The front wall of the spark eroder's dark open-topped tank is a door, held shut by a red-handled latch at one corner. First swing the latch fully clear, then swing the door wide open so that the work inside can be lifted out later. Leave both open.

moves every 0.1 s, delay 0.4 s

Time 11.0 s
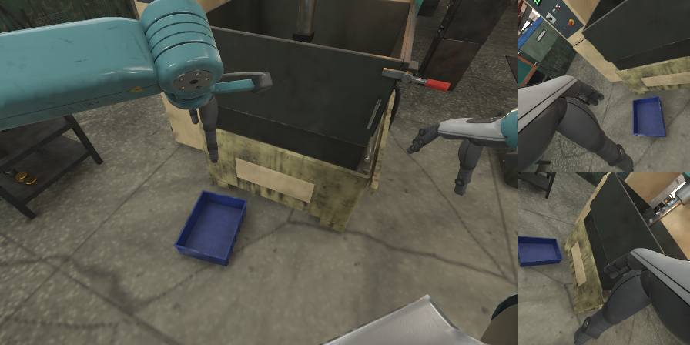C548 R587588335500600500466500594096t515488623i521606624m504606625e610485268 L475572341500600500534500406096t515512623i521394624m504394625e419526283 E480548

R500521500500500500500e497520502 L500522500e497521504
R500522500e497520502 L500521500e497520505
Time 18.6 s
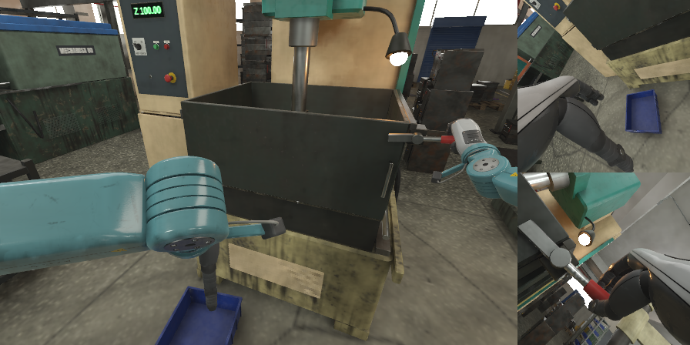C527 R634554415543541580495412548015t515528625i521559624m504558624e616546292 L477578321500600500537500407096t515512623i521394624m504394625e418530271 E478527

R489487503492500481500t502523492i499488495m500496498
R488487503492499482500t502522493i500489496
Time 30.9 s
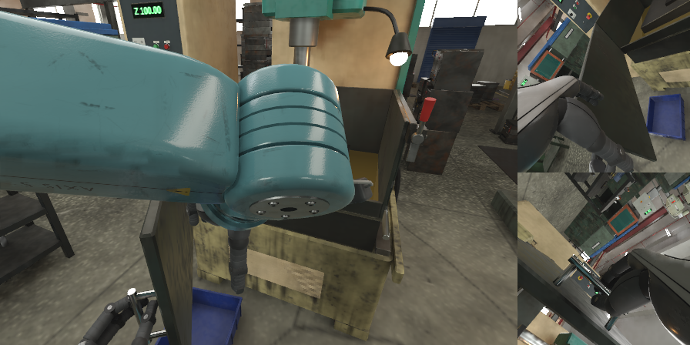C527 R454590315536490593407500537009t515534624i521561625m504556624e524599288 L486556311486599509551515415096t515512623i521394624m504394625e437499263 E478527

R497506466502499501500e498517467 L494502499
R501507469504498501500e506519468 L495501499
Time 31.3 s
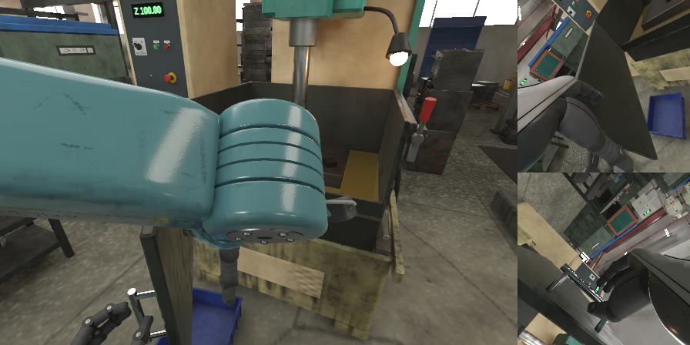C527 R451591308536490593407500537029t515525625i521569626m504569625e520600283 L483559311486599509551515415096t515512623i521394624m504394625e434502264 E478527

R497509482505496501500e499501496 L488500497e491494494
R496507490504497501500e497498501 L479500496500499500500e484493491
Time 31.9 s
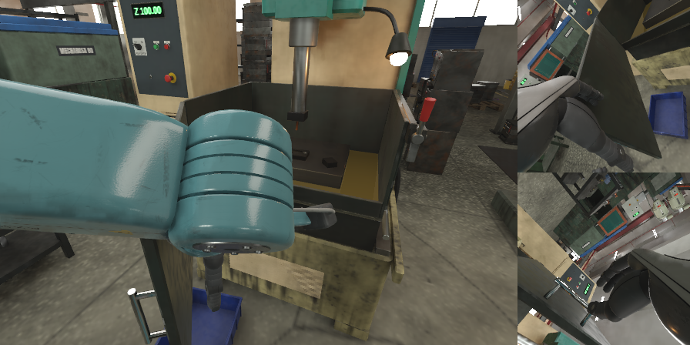C527 R449596290531484594405496531029t515525625i521569626m504569625e520607269 L478560310486599509551515415096t515512623i521394624m504394625e429502263 E478527

L444501492502496501500m499499500
L444501494502497501500m499499500
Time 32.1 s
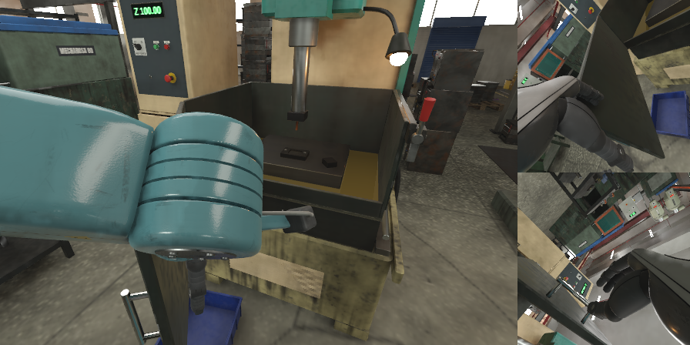C527 R449596289530482594405495530029t515525625i521569626m504569625e519606270 L473560308485598509551516416096t515512623i521394624m505394625e424501261 E478527

L444501495502497501500
L444501497502497501500m499500500
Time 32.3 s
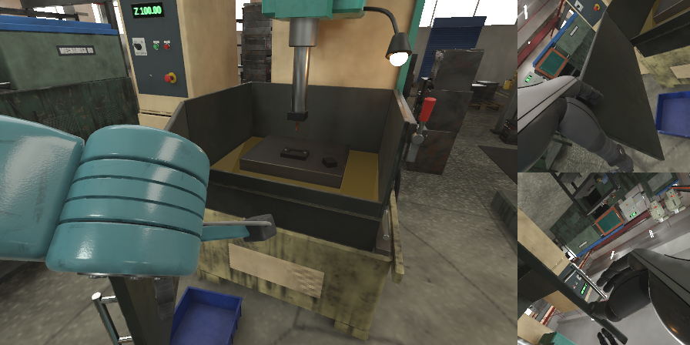C527 R449596289530482594405495530029t515525625i521569626m504569625e520606270 L463561307484598511553518417096t515512623i521394624m505394625e416501257 E478527

L444502499502497501500e465512465
L444502501503497501500e468515465
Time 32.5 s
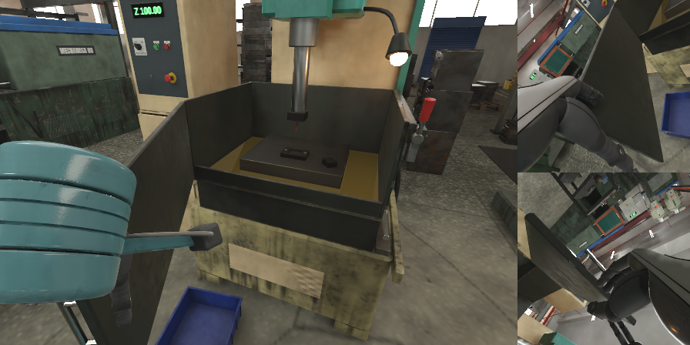C527 R449596289530482594405495530029t515525625i521569626m504569625e520606270 L451561305484598513555520419096t515512623i521394624m505394625e406502252 E478527

L444501502503497501500e470520466
L444501504502498501500e473524468
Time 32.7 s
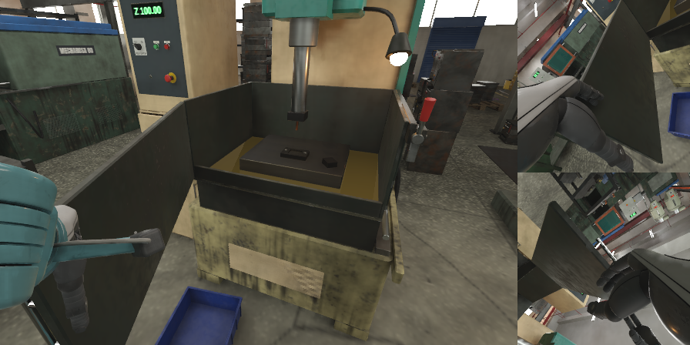C527 R449596289530482594405495530029t515525625i521569626m504569625e520606270 L440561304483598514556521420096t515512623i521394624m504393625e397505246 E478527

L444501506502498501500e479521470
L445501508503498501500
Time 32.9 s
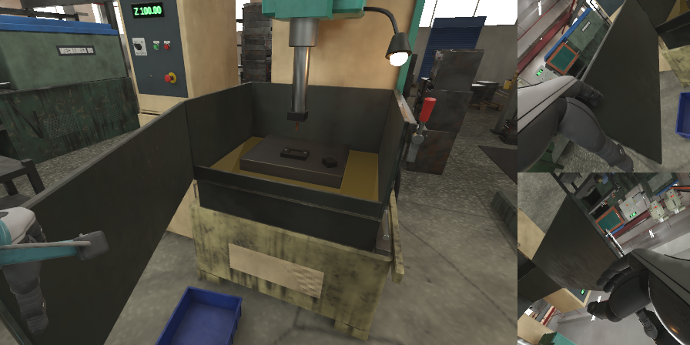C527 R449596289530482594405495530029t515525625i521569626m504569625e520606270 L428561304482597515558523422096t515512623i521394624m504393625e389507238 E478527

L445500509503497501500
L445501510502498501500m501500500
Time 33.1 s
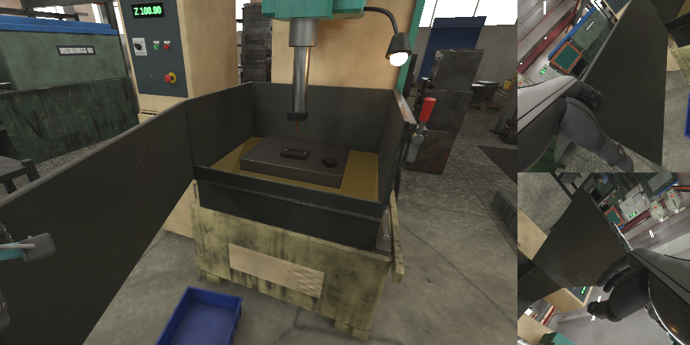C527 R449596289530482594405495530029t515525625i521569626m504569625e520606270 L416562304482597517559525423096t515512623i521394624m504394625e383511231 E478527

L445501512502498501500
L446501514502498501500
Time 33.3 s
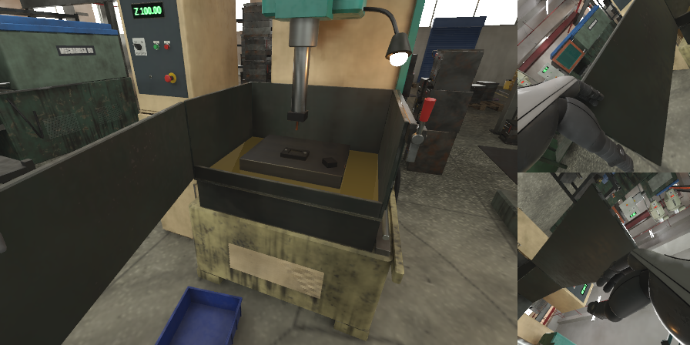C527 R449596289530482594405495530029t515525625i521569626m504569625e520606270 L404562306481597518560526424096t515512623i521394624m504394625e378516225 E478527

L447501516502498501500
L447501517502498501500e499504501
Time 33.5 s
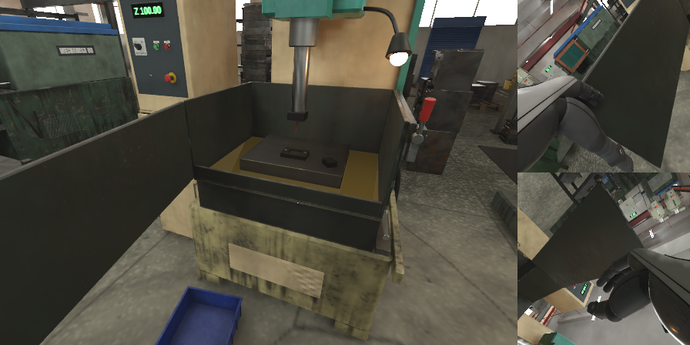C527 R449596289530482594405495530029t515525625i521569626m504569625e520606270 L393562307480596519561528426096t515512623i521394624m504394625e375520219 E478527

L447500519503499501500m499500500e500503504
L448500521503499501500e502501511
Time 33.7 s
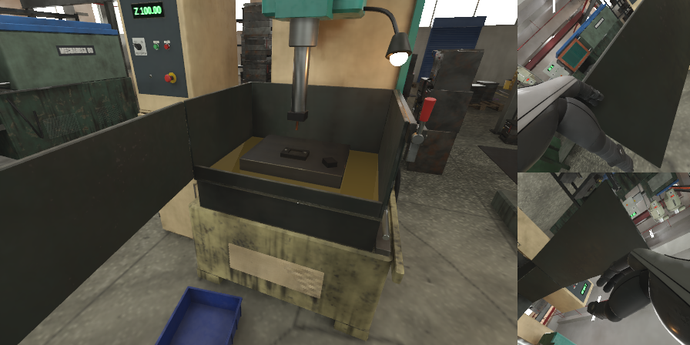C527 R449596289530482594405495530029t515525625i521569626m504569625e520606270 L381562310479596520562529427096t515512623i521394624m504394626e373523216 E478527

L449501522e503503517
L452500522502499501500
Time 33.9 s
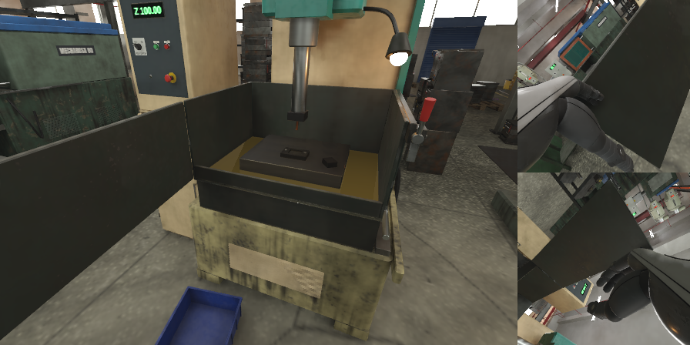C527 R449596289530482594405495530029t515525625i521569626m504569625e520606270 L370563313479595521563530428096t515512623i521394624m505394626e373525215 E478527

L458500521
L466500520502499501500
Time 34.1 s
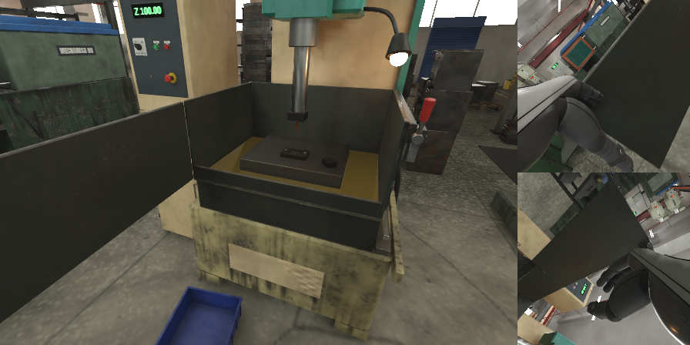C527 R449596289530482594405495530029t515525625i521569626m504569625e519606270 L359563317478595522563531429096t515512623i521394624m505394626e373525216 E478527

L473500518
L479500514
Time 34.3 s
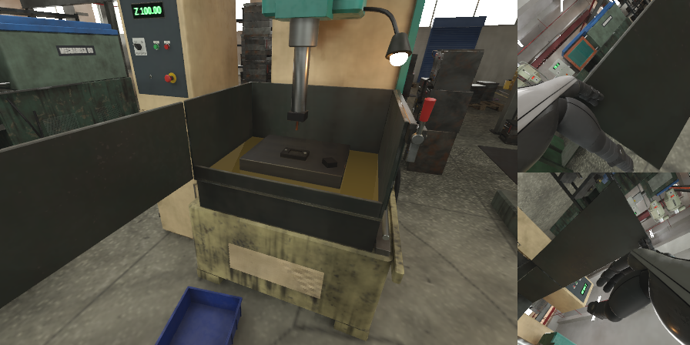C527 R449596289530482594405495530029t515525625i521569626m504569625e520606270 L348563322478595523564532430096t515512623i521394624m504394626e373526220 E478527

L484499511502500500500
L490499507
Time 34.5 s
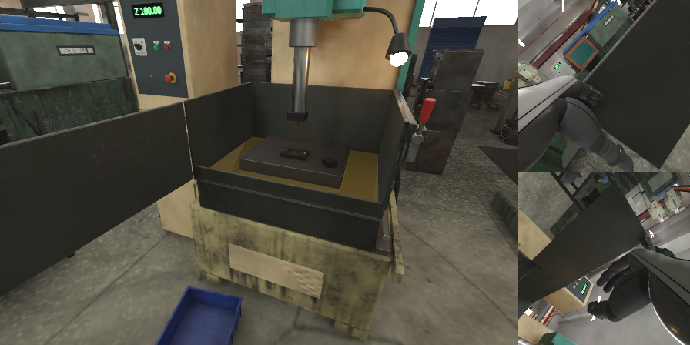C527 R449596289530482594405495530029t515525625i521569626m504569625e520606270 L339563326477595523564533430096t515512623i521394624m504394626e374527225 E478527

hold
hold
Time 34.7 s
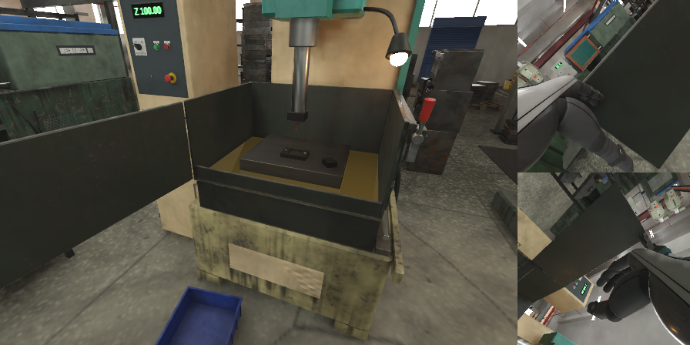C527 R449596289530482594405495530029t515525625i521569626m504569625e520606270 L332563329477594524564533431096t515512623i521394624m504394626e376527230 E478527

hold
hold
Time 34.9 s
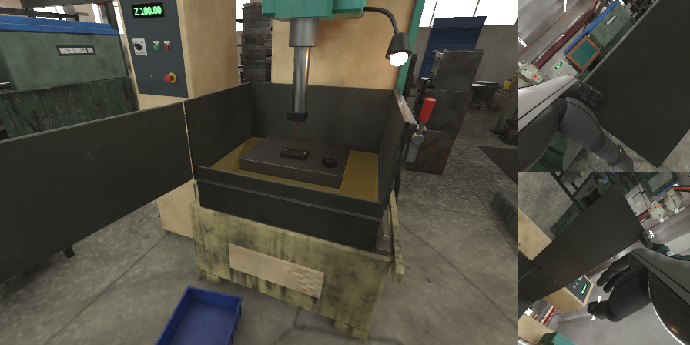C527 R449596289530482594405495530029t515525625i521569626m504569625e520606270 L329563332477594524564534431096t515512623i521394624m504394626e377528233 E478527

Rt500495500i500504500m500504500 L510500495499500500500
Rt500490500i500510500m500510500 L522500489
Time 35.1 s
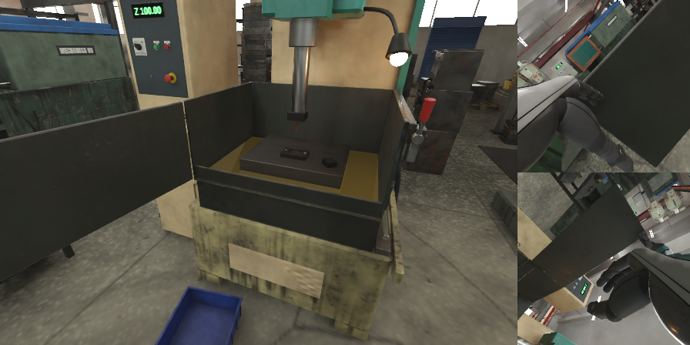C527 R449596289530482594405495530029t515525625i521569626m504569625e520606270 L328563332477594525564534431096t515512623i521394624m504394626e378529234 E478527

Rt500485500i500515500m500515500 L536499482499501500500
Rt500482500i500517500m500517500 L543499478
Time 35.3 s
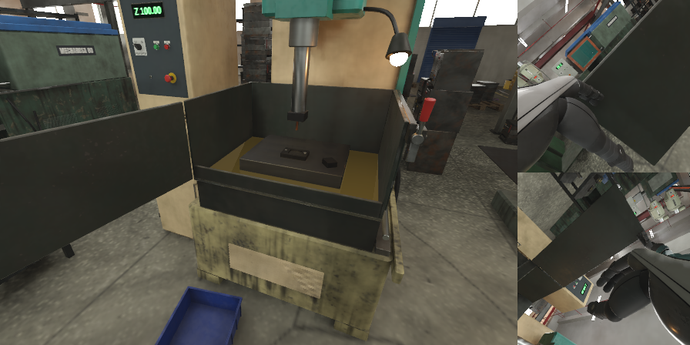C527 R449596289530482594405495530029t515525625i521569626m504569625e520606270 L328563332477594525564534432096t515512623i521394624m504394626e378529234 E478527

Rt500481500i500518500m500518500 L539500479
Rt500484500i500517500m500518500 L529500484498500499500
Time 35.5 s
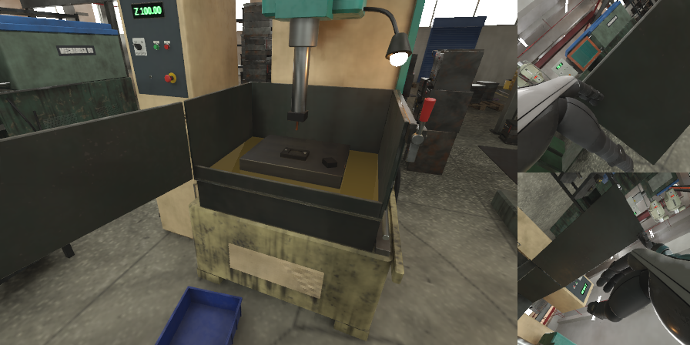C527 R449596289530482594405495530030t515525625i521570626m504570625e520606269 L329563332477594525564534431096t515512623i521394624m504394626e377528233 E478527

Rt500482498i500514499m500518500 L516501492
Rt500488498
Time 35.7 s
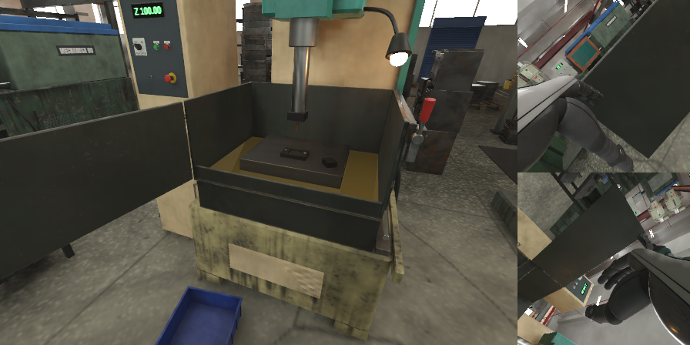C527 R449596289530482594405495530046t515517625i521578626m504578625e520606270 L336563328476594524564534431096t515512623i521394624m504394626e375527227 E478527

Ri500506499m500506500 L501500500
hold
